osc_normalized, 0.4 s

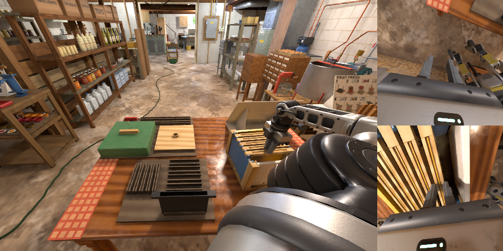R 153 -645 189, 0 0 -100, -77 64 0, 18. L 410 191 329, 0 0 -100, -63 -77 0, 34. Base. Head -46 36. Camera 101 -63 645, 57 -58 -58, -72 -70 0

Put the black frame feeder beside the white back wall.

[0.024, 0.075, 0.069, 0.000, 0.000, 0.000, 0.68, 0.000, 0.000, 0.000, 0.000, 0.000, 0.000, 0.39, 0.000, 0.000, 0.000, 0.000, 0.000]
